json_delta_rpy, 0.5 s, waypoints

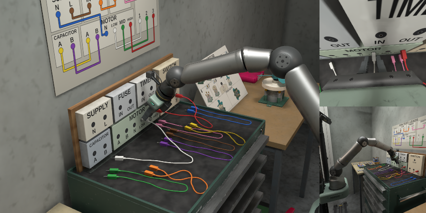R 767 -32 1053, 59 0 -81, 1 -100 0, 22. Camera -7 1069 1732, 49 -76 -43, -85 -53 -3

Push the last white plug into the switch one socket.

{"arm": {"position": {"x": -33.5, "y": 140.0, "z": 32.7}, "rotation": {"roll": 0.0, "pitch": 1.0, "yaw": 19.6}}}
